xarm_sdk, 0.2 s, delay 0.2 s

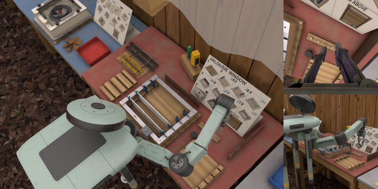R 660 -267 127, -1 1 -100, 43 -90 -1, 24. Base. Camera 57 -599 1520, 25 47 -85, 77 -63 -12
arm.set_servo_cartesian([659.7, -267.1, 126.7, -179.3, 0.0, 25.6])
arm.set_gripper_position(170)
base.move(0.0, 0.0, 0.0)

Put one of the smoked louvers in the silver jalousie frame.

arm.set_servo_cartesian([708.2, -356.5, 117.3, -180.2, 0.0, 12.2])
base.move(-0.1, -0.1, 0.0)
